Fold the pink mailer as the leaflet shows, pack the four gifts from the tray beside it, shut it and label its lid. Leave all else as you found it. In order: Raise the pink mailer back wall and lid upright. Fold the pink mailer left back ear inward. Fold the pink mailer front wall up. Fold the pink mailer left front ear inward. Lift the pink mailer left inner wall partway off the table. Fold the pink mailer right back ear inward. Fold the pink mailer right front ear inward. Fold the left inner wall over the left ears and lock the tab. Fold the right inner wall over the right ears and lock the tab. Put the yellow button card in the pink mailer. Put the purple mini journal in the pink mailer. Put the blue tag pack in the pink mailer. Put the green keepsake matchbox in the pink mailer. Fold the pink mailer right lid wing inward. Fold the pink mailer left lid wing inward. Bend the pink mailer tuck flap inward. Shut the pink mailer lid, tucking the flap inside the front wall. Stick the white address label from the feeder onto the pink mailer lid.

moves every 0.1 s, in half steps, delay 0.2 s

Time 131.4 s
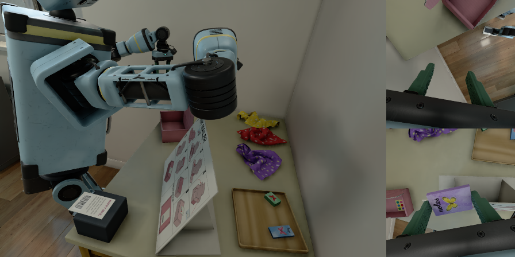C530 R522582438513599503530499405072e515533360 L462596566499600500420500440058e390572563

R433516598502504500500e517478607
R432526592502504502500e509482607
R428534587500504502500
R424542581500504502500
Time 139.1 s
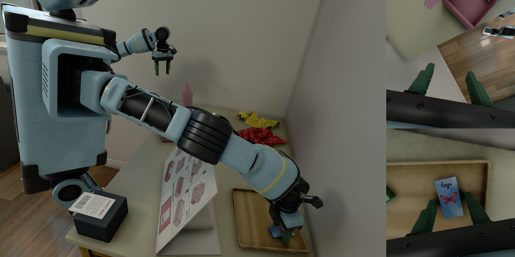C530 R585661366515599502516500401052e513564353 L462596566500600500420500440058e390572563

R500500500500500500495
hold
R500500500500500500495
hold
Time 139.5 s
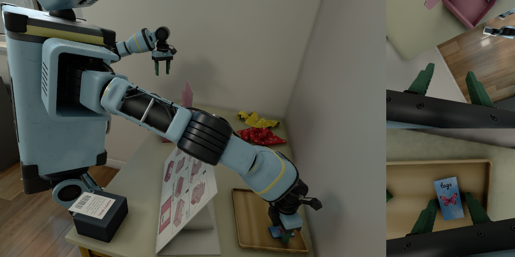C530 R585661366516599502516500401047e513564353 L462596566500600500420500440058e390572563

R500500500500500500495
hold
R500500500500500500495
hold
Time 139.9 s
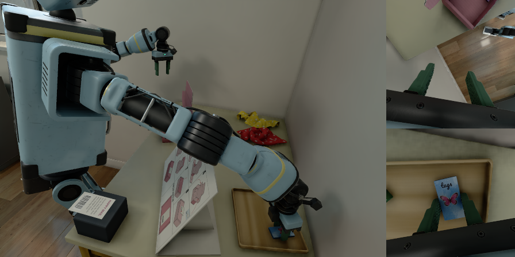C530 R585661366516599502516500401037e513564353 L462596566500600500420500440058e390572563

hold
hold
R498466502
R496430502
R486406505
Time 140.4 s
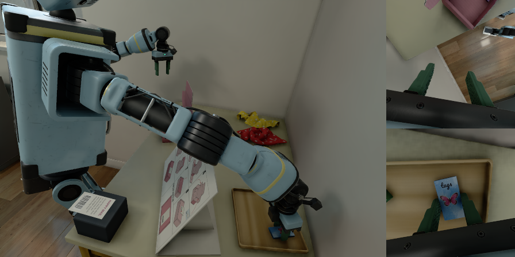C530 R585658366516599502516500401037e513562351 L462596566499600500420500440058e390572563

R475400512
R467392520500500502500
R460388521
R456384523
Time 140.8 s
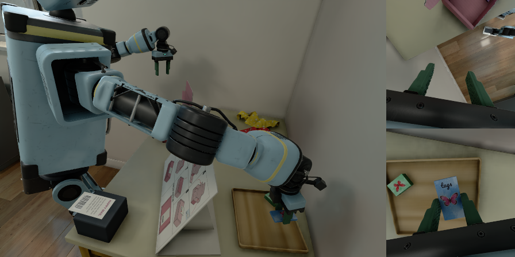C530 R580637369516599502516500401037e506553339 L462596566500600500420500440058e390572563

R454382523500498502500
R456386523
R456388525
R454398533
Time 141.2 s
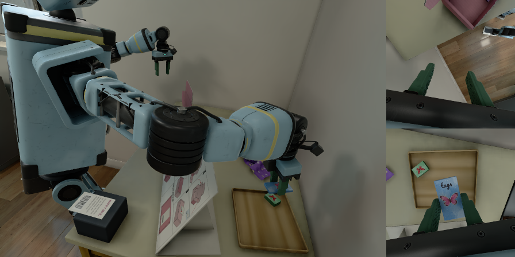C530 R570611374516599503517500401037e498551330 L462596566500600500420500440058e390572563

R451408541500500504500
R448422553
R446436562
R441452574500498502500
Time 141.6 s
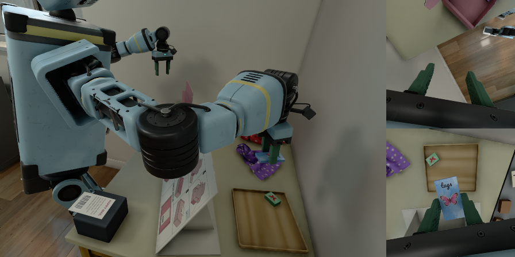C530 R560591382515599502517500401037e497549329 L462596566500600500420500440058e390572563

R438466582e523478522
R437480594e528472532
R437488600e533468542
R433498604500498502500
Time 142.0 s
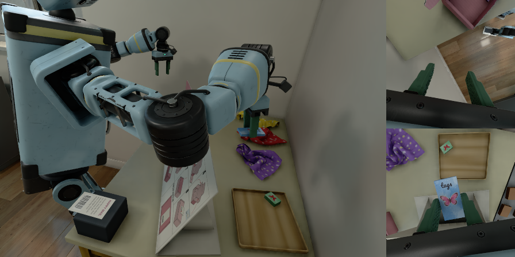C530 R547583400514599502517500401037e501545334 L462596566500600501420500440058e390571562

R430498608
R432500608
R433500606e539462581
R433498606502498500500e534458589
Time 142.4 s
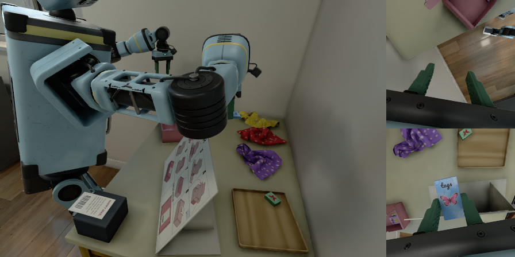C530 R532582423514599502518499402037e510538347 L462596566500600501420500440058e390572563

R432498608e531462598
R433502606e525466604
R431510604500498502500
R433518602
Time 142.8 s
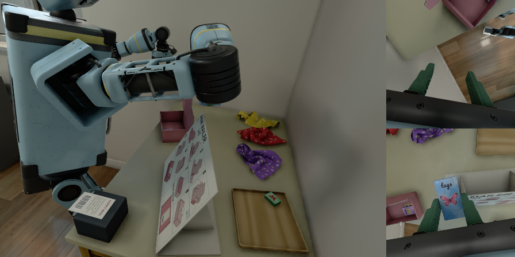C530 R518582446514599502519499402037e517530368 L462596566499600500420500440058e391572563

R433532598500498504500
R433540594e500498610
R432546592e492500612
R432552590502498502500
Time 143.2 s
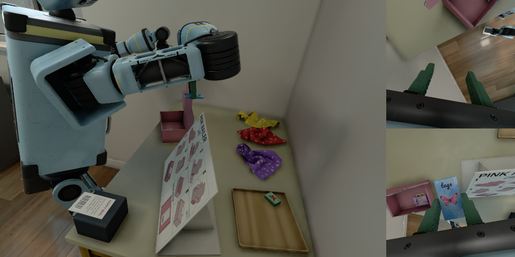C530 R503588468513599502520499402037e519527394 L462596566499600500420500440058e390572563

R436556590500498504500
R446560590
R454568591
R466576590e464540592
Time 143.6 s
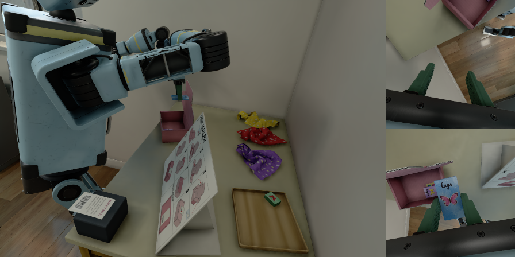C530 R489600488511599501521499402037e515532418 L462596566500600501420500440058e390572563

R478580589502500498500
R488582587504500496500
R492588586502500494500
R496592584502498494500
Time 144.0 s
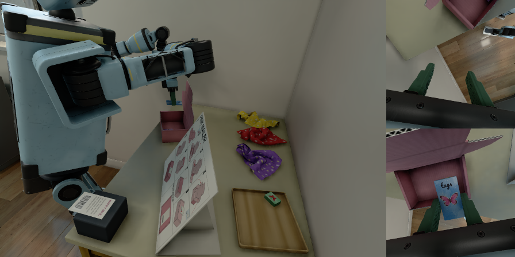C530 R483618507512599502521500402037e506543438 L462596566500600500420500440058e390572563

R497594576e441566564
R500600554502500496500e447566546
R504606534e454572533
R507604519e461570519
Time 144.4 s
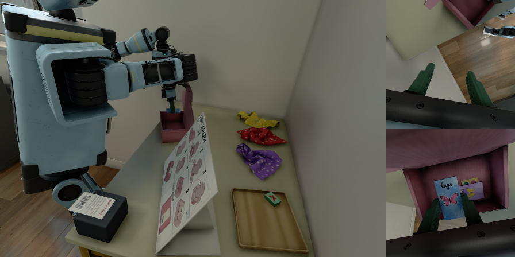C530 R482638523515599502521499402037e493558452 L462596566499600500420500440058e390572563

R509596509e465564510
R508572503
R504546498500500500510
R502520498
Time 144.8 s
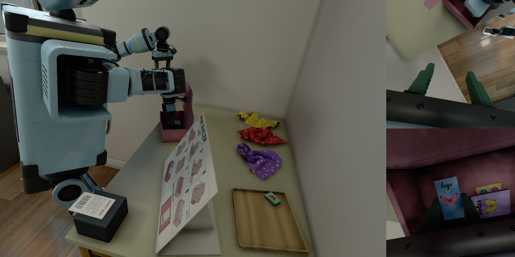C530 R483658526515599503521500402037e485572455 L462596566500600501420500440058e390572563

R502506500
hold
hold
hold
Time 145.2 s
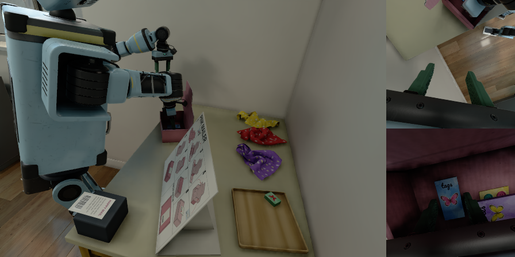C530 R483661526515599503521500402047e484574455 L462596566500600500420500440058e390572563

R500454498502500496500
R498410496502500494500
R501384488503500490500e541412489
R498384476501500488500e537406485
R501386456500500494500e548412465
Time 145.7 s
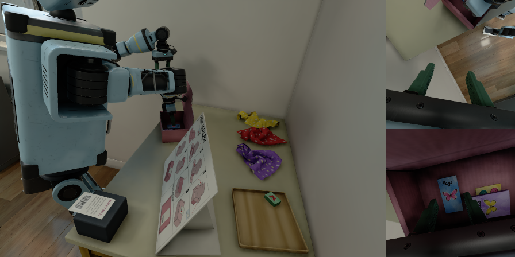C530 R483648525518598504521500402047e490562453 L462596566500600500420500440058e390572563

R505398434498500506500e562426444
R510406418497500510500e565432430
R510410410495500512500e559438422
R514408409495500512500e554442413
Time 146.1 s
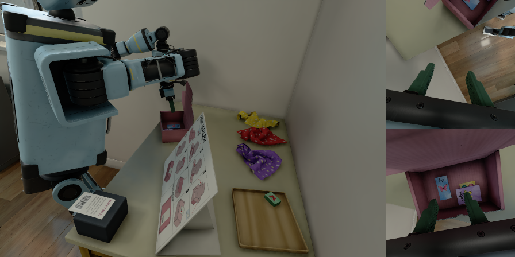C530 R483625514520598505521501402047e502545442 L462596566500600500420500440058e390572563

R520412407495502512500e546448407
R529422406497508508500e541454405
R540426409498516504500e535458402
R553438405498524502500e529466400
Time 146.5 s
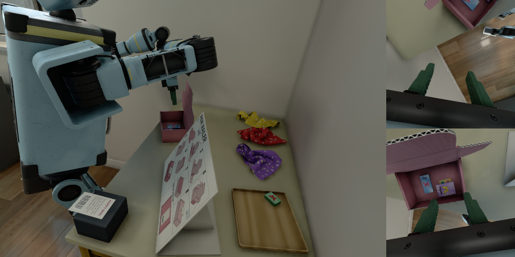C530 R486606494512599503520500402047e513533422 L462596566500600500420500440058e390572563

R565438406498528498500e521468393
R569444406498530498500e513476393
R573448405498530498500e508482390
R575458407498530498500e503492394
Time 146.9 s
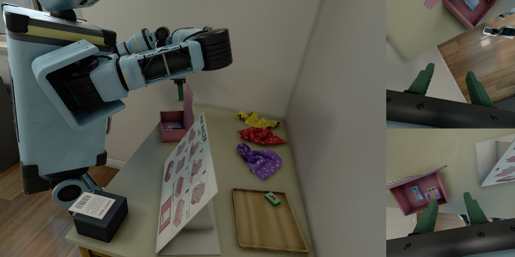C530 R498592474513599501502500400047e518526399 L462596566500600500420500440058e390572563

R577466407498530498500e499502398
R579476407498532498500e495510401
R583486405500532500500e490516405
R585496406500532500500e488524415
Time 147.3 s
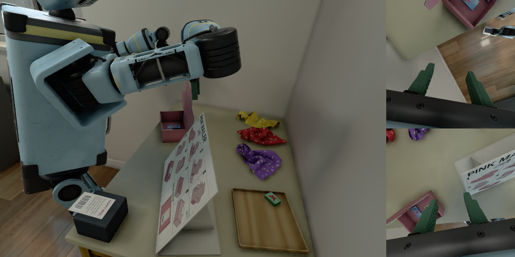C530 R514583454514599497480500402047e518527377 L462596566500600500420500440058e390572563

R587500406498534500500e485526423
R589500408500534500500e481520431
R587504408500532500500
R584510414498532498500
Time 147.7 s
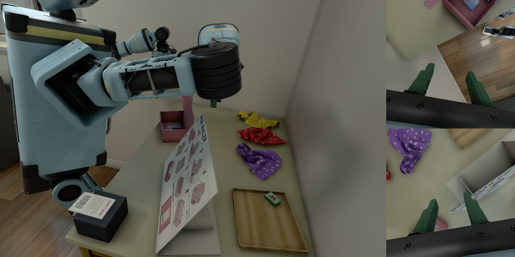C530 R533582433512599494456500410047e514532359 L462596566500600501420500440058e390572563

R582520419498532498500
R577536431498530498500
R572548441498528498500
R569564453498522498500
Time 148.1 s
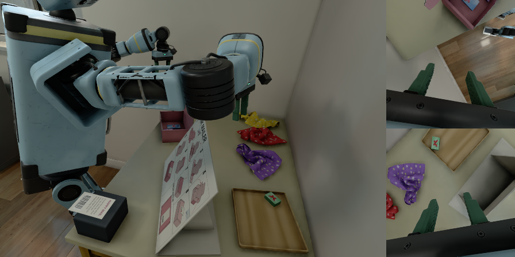C530 R551586414510599491436500424047e512537350 L462596566500600500420500440058e390572563

R565576460496516496500e507514509
R560592472496514496500e513512521
R557602482496512496500
R553610488496512496500
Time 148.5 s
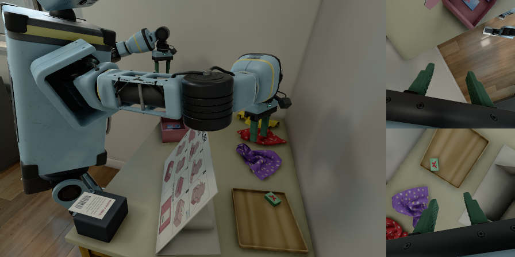C530 R565601404510599487424499435047e513541352 L462596566500600500420500440058e390572563

R551618491496512496500
R553618494496512496500
R553618494496512496500
R551616493496510496500e519556575
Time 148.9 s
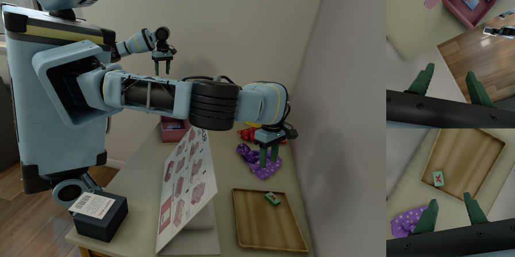C530 R577625401511598483418499442047e518549362 L462596566500600500420500440058e390572563

R546608495496510496500e514562581
R530568498498506496500e506546555
R510526503500502498500
hold
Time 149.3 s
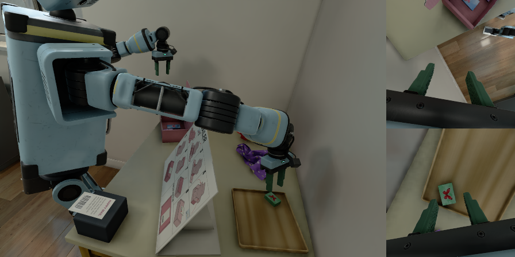C530 R587648398511597478414499449047e521561377 L462596566500600500420500440058e391572563

hold
hold
hold
hold
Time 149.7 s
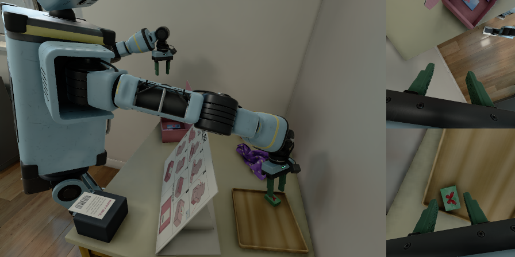C530 R588649398512597479414500450047e521562377 L462596566500600500420500440058e390572563

R500500502
hold
hold
hold
R498524504
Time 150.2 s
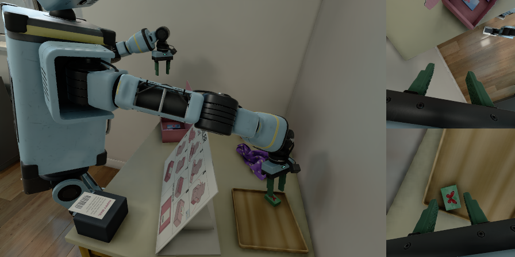C530 R588649399512597479414500450047e521562378 L462596566500600500420500440058e390572563

R497548508
R498550506
R500536504
R502518500
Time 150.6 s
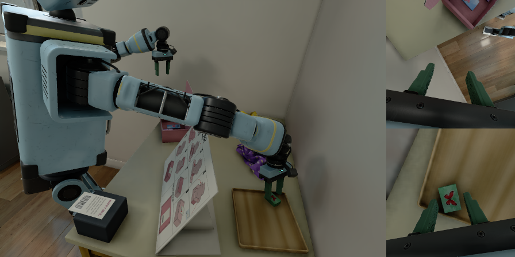C530 R588657400512597479414499450047e520567381 L462596566500600500420500440058e390572563

R500506500
hold
R500500500500500500495
hold
hold
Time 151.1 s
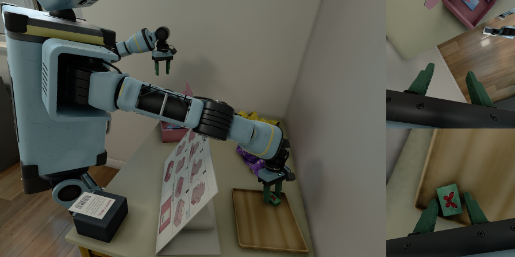C530 R588659400512597479414500450047e520569383 L462596566500600500420500440058e390572563

R500500500500500500495
hold
R500500500500500500495
hold
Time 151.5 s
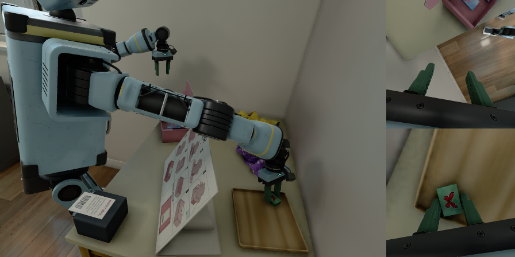C530 R588659400512597479414500450037e520569383 L462596566500600500420500440058e390572563

R500500500500500500495
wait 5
R500500498
hold
R498500498
hold
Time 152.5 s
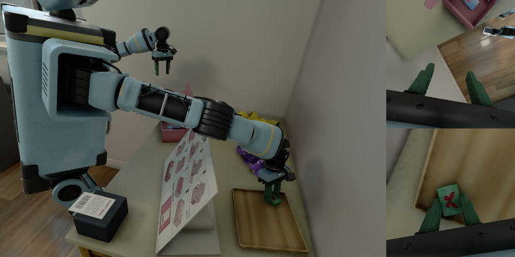C530 R588659400512597479414500450033e520569383 L462596566500600500420500440058e390572563

hold
hold
R498464502
R492428501
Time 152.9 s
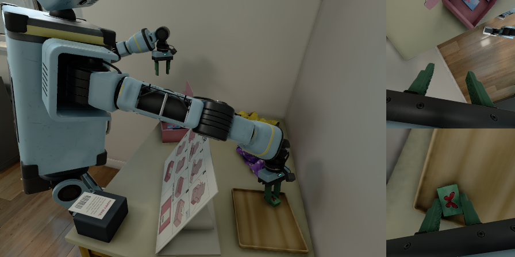C530 R588659400512597479414500450033e520569382 L462596566500600500420500440058e390572563

R480404505502496502500e500428442
R466396506504490504500e495426433
R455390509504488504500
R449386511504488504500
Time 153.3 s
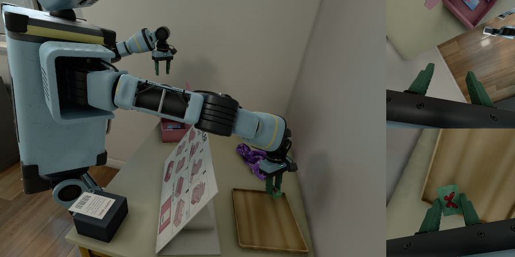C530 R585643401512597480415500448033e520555370 L462596566500600500420500440058e390572563

R449384511504488504500
R449384511504488504500
R449386513504488504500e479460458
R447388514504488504500
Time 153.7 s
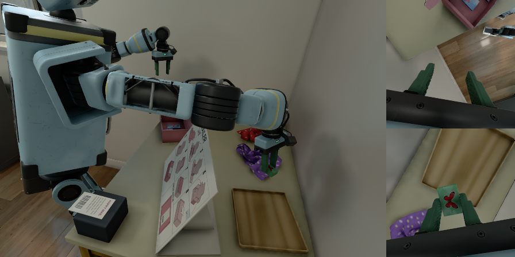C530 R574619403512598484420500440033e515545356 L462596566500600500420500440058e390572563

R442398522504488504500
R440412532504486504500
R435426542502482504500
R430440551500478504500
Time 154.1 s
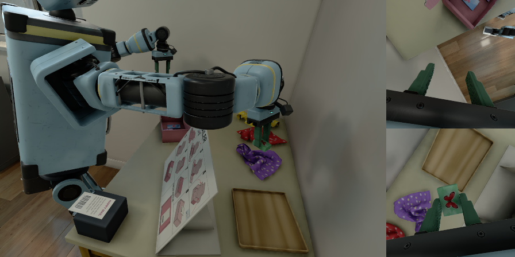C530 R562596407511599489426501433033e512539350 L462596566500600500420500440058e390572563

R426454563500472502500e505474518
R423468573500468502500e508470529
R418482581500468502500
R416492588500468500500
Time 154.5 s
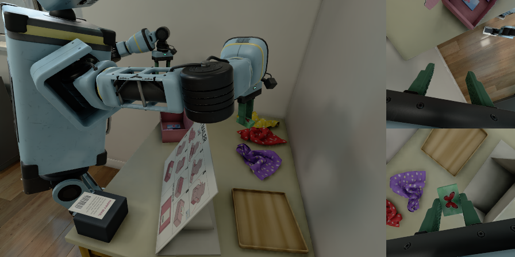C530 R547584419512599491440500420033e513534353 L462596566499600500420500440058e391572563

R413498592500466500500
R413500592502466502500e515472571
R413502592502466502500
R413506592500468500500
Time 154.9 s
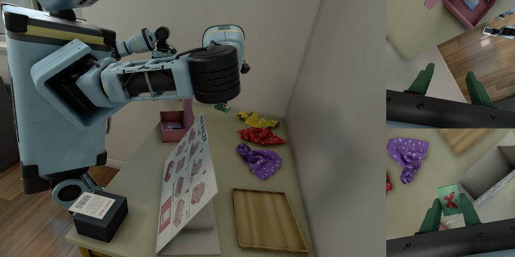C530 R528582438514599494461500408033e516529367 L462596566500600500420500440058e391572563

R416516588500468502500
R416526586502468502500e504490592
R416538584502470504500e499496596
R416546582502472504500e495504602
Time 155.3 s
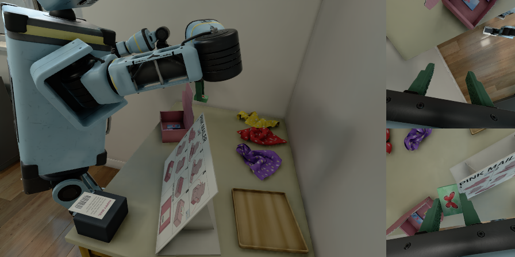C530 R510584458514599497485499401033e518525387 L462596566500600500420500440058e390572563

R420552579500472504500
R422556579500470502500
R433562576502472502500
R443574574502476500500
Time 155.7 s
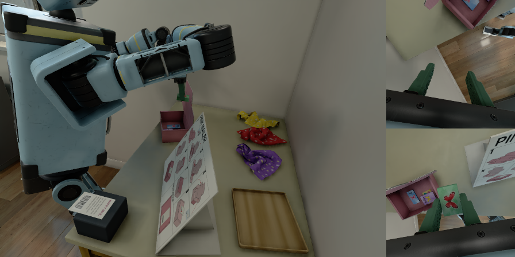C530 R492595476512599500507499400033e516528410 L462596566499600500420500440058e390572563

R459586569502486494500
R474594564505496490500e468544582
R484604563505500488500e465550576
R492610560505500486500e463560572
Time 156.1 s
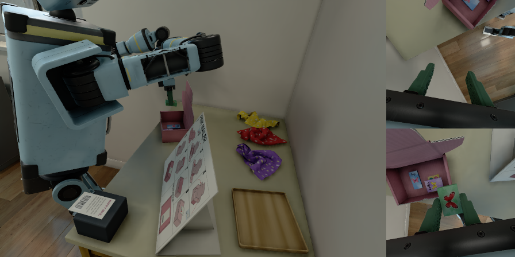C530 R480612491514599502521499402033e511538429 L462596566500600500420500440058e390572563

R499612550503502488500e464568560
R501612538503502490500e467572544
R504606524e472568528
R503600510502500498500e479564517
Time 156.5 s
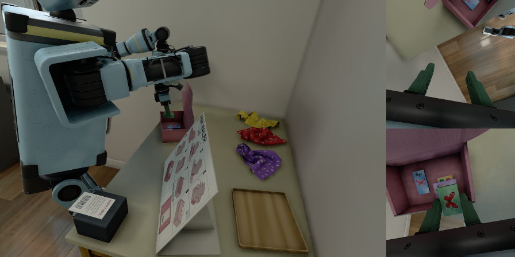C530 R478635503522597504521499402033e502552443 L462596566499600500420500440058e390572563

R506572502
R504544500502500500510
R502520500
hold
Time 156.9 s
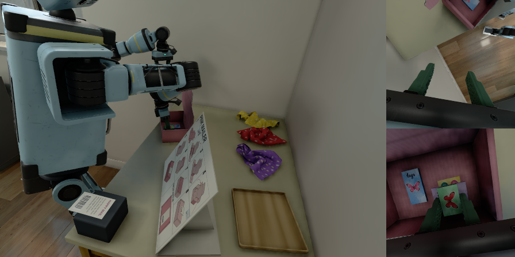C530 R479654506524597505521500402033e499563445 L462596566500600500420500440058e390572563

hold
hold
hold
R500464498
R500426494498500502500
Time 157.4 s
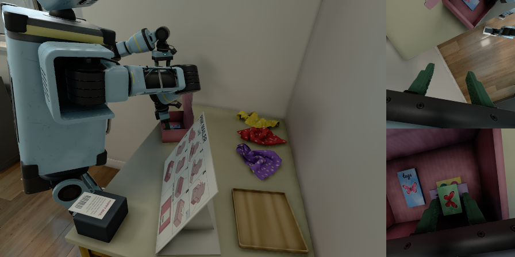C530 R479655506523597505521500402043e499563445 L462596566500600500420500440058e390572563

R503408484498498504500e525436480
R508408474498494504494e530432470
R514418465498476500500e533438458
R521436459498456496489e533444450
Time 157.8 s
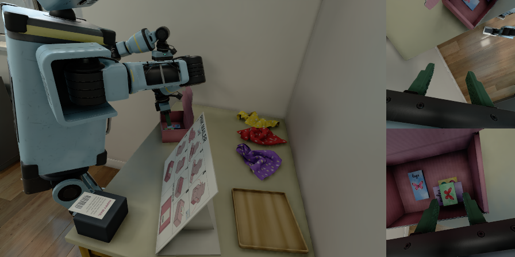C530 R479637503522598505523500403043e504551441 L462596566500600500420500440058e390572563

R525446456499446492500
R527450454499446492494
R527448454499446492500
R527448454499446492494
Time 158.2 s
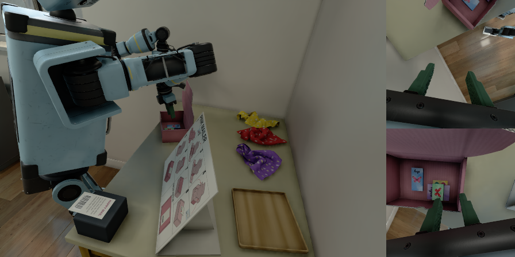C530 R484624493523597513556497417026e511540429 L462596566500600500420500440058e390572563

R527450454499446492500e519454427
R525456458499450492500e515458429
R516472473498468494500
hold
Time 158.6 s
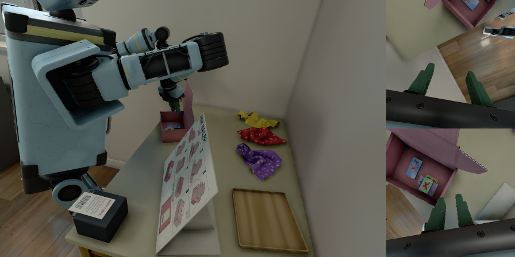C530 R490613483522595521584492446020e516530412 L462596566500600500420500440058e390572563

hold
hold
hold
hold
